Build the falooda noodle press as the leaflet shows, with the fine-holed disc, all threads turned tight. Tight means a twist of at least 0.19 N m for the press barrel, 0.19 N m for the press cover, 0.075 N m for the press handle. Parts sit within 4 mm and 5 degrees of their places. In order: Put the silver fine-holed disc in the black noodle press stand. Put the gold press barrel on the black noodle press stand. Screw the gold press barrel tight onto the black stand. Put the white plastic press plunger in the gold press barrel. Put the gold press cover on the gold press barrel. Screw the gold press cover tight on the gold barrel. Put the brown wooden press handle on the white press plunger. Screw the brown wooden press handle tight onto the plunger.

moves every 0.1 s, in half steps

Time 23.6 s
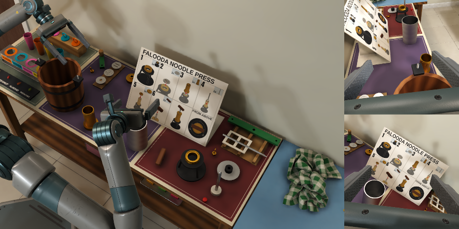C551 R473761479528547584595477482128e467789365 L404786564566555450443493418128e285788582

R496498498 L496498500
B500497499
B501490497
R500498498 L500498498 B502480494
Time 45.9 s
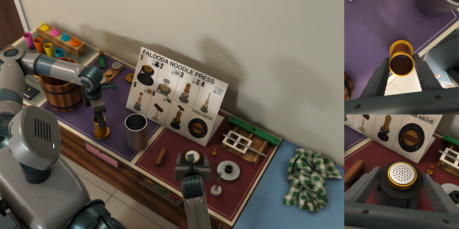C551 R524836470506557582600500492092e528834339 L427830510500600500539500408049e348773539

L502392466
L508388444500498500500e554450516
L522392426494486494500e562450514
L540398418486472488500e560454512
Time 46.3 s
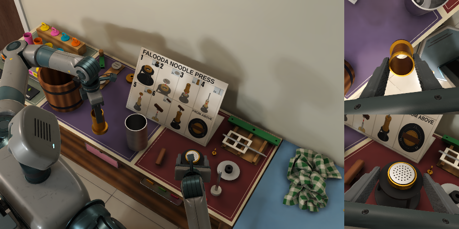C551 R524836470506557582600500492092e528834339 L428812502501600499541499409049e355765541

L560404418478460480500e554464508
L578410422472452476500e548466506
L594418430476446472500
L604426440488440472500
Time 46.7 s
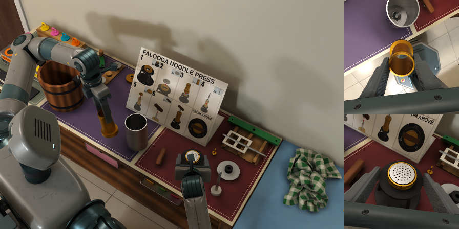C551 R524836470506557582600500492092e528834339 L441796489516598487563480425049e364758542

L608438456512438478500
L604452468528438486500
L602462474526442492500e664424474
L600470474512444494500e632422468
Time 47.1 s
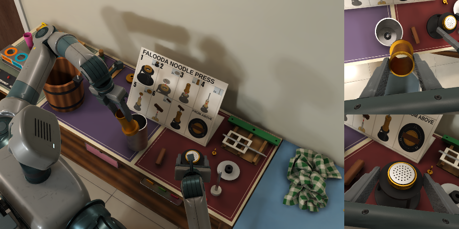C551 R524836470506557582600500492092e528834339 L460787483528596507584479451049e390747541

L608480472494442492500e606446468
L616488470482438488500e596472466
L624498468476436486500e594502466
L626508468476434488500e596518464
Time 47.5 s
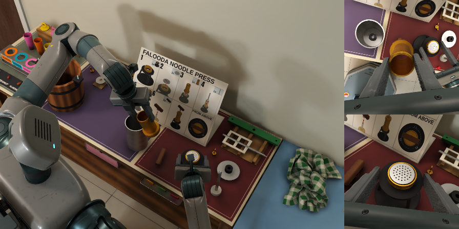C551 R524836470506557582600500492092e528834339 L478785479529595512595474481049e409740534

L622522468474436498500e600522456
L616534466474438510500
L610546466474440522500
L602556464478444530500
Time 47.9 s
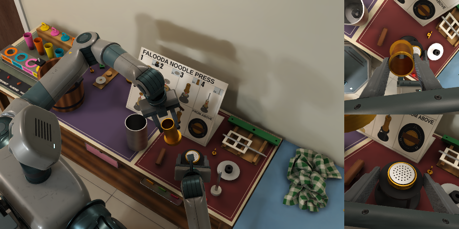C551 R524836470507557582600500492092e528834339 L502791472520598506594479528049e428743525

L590564464482450530500
L578566466488456526500
L558556472492468518500
L536540480496480510500
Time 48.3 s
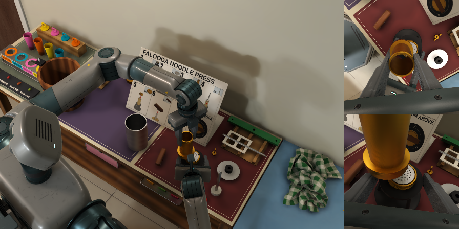C551 R524836470506557582600500492092e528834339 L517803466502600501584498554049e446749512

L516520490498490504500
hold
hold
hold
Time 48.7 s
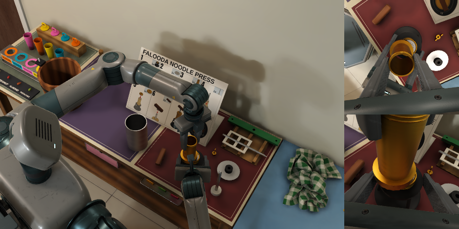C551 R524836470506557582600500493092e528834339 L519805465500600500582500558049e448750510

L504500506
L512504510
L520512516
L520518516
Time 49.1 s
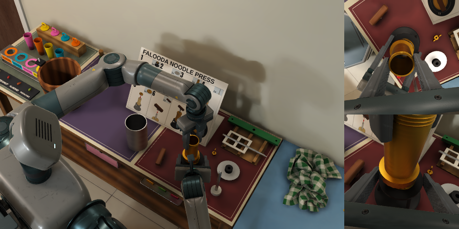C551 R524836470506557582600500493092e528834339 L522807466500600500582500558049e449751509

L514518512
L506514506
L500510502
L496508500
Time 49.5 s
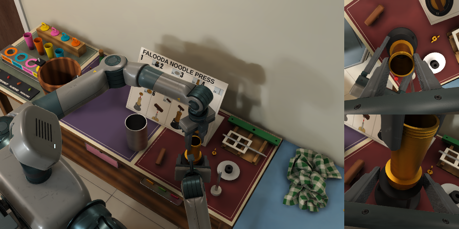C551 R524836470506557582600500493092e528834339 L524811468500600500582500558049e449753508

hold
hold
hold
L498500500500544500500
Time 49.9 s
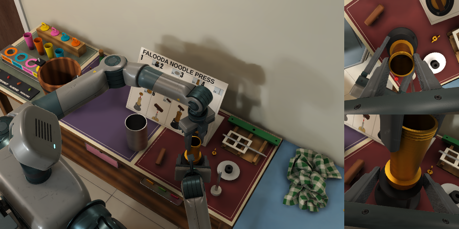C551 R524836470506557582600500493092e528834339 L524811468500600500582500557049e449753508

L498500500500590500500
L498500500500622500500
L498500500500630500500
L498500500500630500500
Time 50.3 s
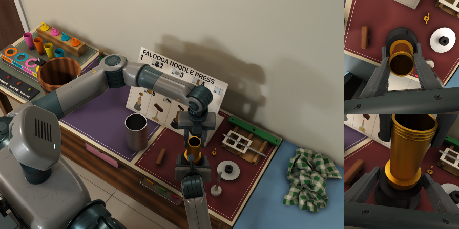C551 R524836470506557582600500493092e528834339 L524811468500600500599500488049e449753508

L498500500500632498500
L498500500500632498500
L498500500500632498500
L498500500500630498500
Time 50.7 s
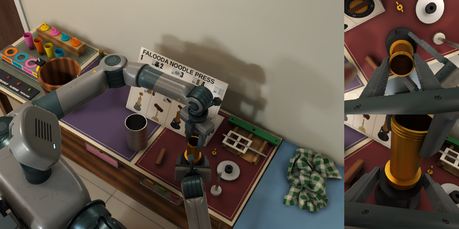C551 R524836470506557582600500493092e528834339 L524811468500600500559500420049e449753508

L498500498500630498500
L498500498500630498500
L496500498500632498500
L496500498500632498500
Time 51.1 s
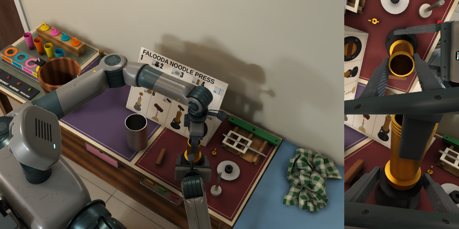C551 R524836470506557582600500493092e528834339 L524811468500600500483500401049e449752508

L496500498500632500500
L496500498500632500500
L496500500500632500500
L496500500500632500500
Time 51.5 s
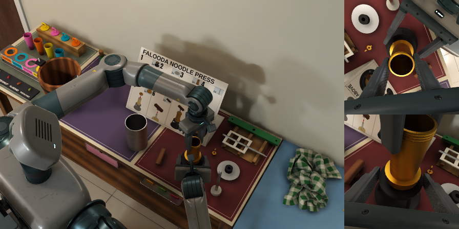C551 R524836470506557582600500493092e528834339 L524811468500600500416500445049e449752509

L496500500500630500500
L496500500500630500500
L496500500500632500500
L496500500500632500500
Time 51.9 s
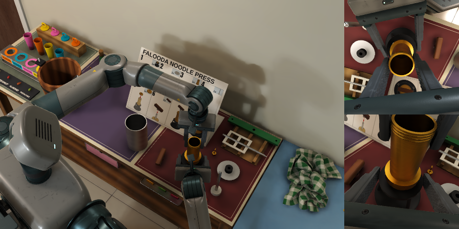C551 R524836470506557582600500493092e528834339 L524811468500600500403500523049e449752509

L496500500500632500500
L496500500500630498500
L496500500500630498500
L496500502500632498500
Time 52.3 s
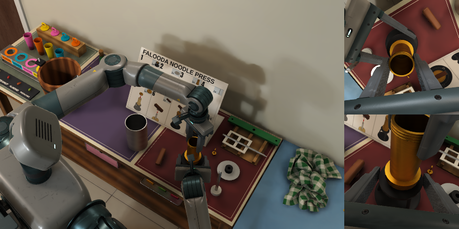C551 R524836470506557582600500493092e528834339 L524812468500600500449500586049e449752508

L496500502500632498500
L496500502500632500500
L496500502500624500500
L496500502500586500500
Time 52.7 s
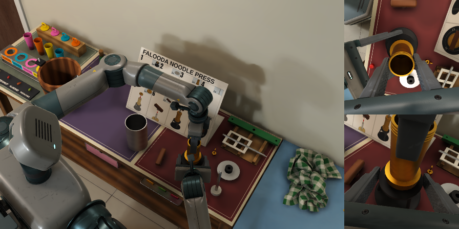C551 R524836470506557582600500492092e528834339 L524812468500600500525500597049e449752509

hold
L496500502500512500500
hold
hold
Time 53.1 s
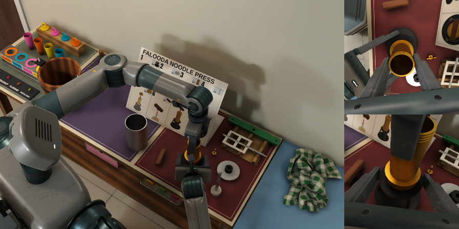C551 R524836470506557582600500493092e528834339 L524812468500600500536500593049e449752509

L496502502500500500513
hold
hold
hold
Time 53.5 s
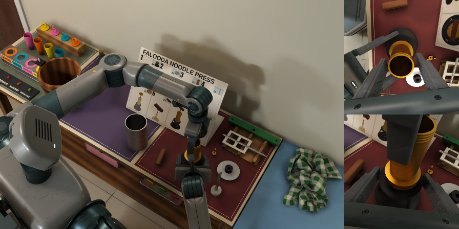C551 R524836470506557582600500493092e528834339 L523812468500600500536500593062e449752509

L498498498500492500500
L498498500500454500500
L498498500500410500500
L496498500500380500500
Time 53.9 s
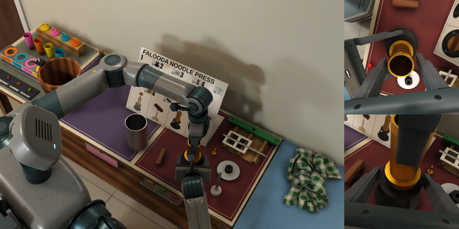C551 R524836470506557582600500493092e528834339 L524812468500600500502500600062e449752509

L496498500500368500500
L498498500500366500500
L498498500500366500500
L498498500500368500500
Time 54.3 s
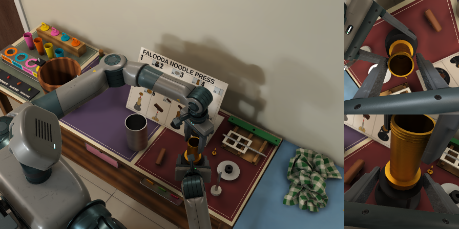C551 R524836470506557582600500493092e528834339 L524812468500600500428500570062e449752509

L496498500500368500500e500510500
L498498500500366500500
L498500500500366500500
L498500498500366498500
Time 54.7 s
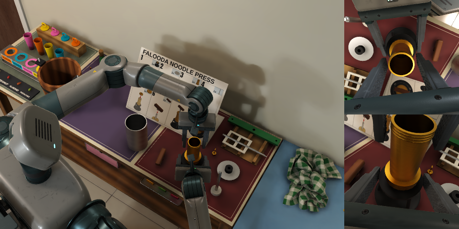C551 R524836470506557582600500493092e528833339 L524812468500600500400500495062e449753508

L498498498500368498500
L496498500500368498500
L498498500500366500500
L498498500498366500500
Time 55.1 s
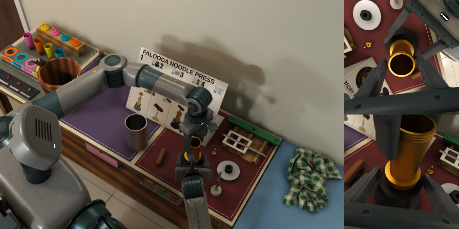C551 R524836470506557582600500493092e528833339 L524812468500600500436500423062e449753509

L498498500498366500500
L496498500500368500500
L496498500500368500500
L498498500500368500500
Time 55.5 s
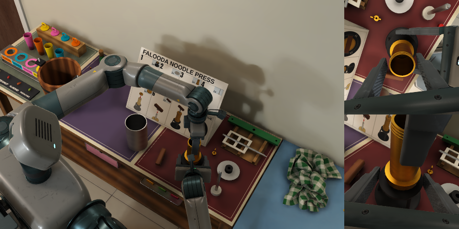C551 R524836470506557582600500493092e528833339 L523812468500600500513500401062e449753509

L498498500500366500500
L498498500500366500500
L498498500500366500500
L498498500500368500500
